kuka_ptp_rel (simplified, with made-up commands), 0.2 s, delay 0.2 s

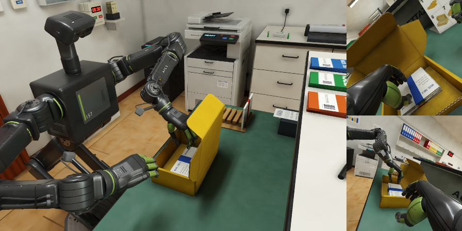R joints 88 70 -82 91 147 -63 -49, 461 -235 957, -11 51 -85, 44 79 42, 47, tips 15 16 124, 21 78 126, 4 78 125, -13 78 122, -27 81 109. L joints 116 20 -111 113 58 -70 99, 492 1 907, 17 -2 -98, -98 10 -18, 35, tips 15 -23 124, 21 -72 125, 4 -73 125, -12 -73 122, -28 -75 109. Torso joints 290. Base. Camera 798 -637 1460, -40 75 -52, 89 44 -5

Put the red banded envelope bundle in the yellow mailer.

R: GRIP(47.7)
L: PTP_REL {A1 2.10, A2 4.31, A3 0.17, A4 3.95, A5 -0.82, A6 -1.13, A7 -0.57}
L: GRIP(23.7)
L: SET_thumb({thumb_x 0.2, thumb_y -3.8, thumb_z -0.9})
L: SET_index({index_x 0.0, index_y 4.2, index_z 0.0})
L: SET_middle({middle_x 0.8, middle_y 5.3, middle_z 0.0})
L: SET_ring({ring_x 0.0, ring_y 1.9, ring_z 0.0})
L: SET_little({little_x 0.0, little_y 2.8, little_z 0.0})
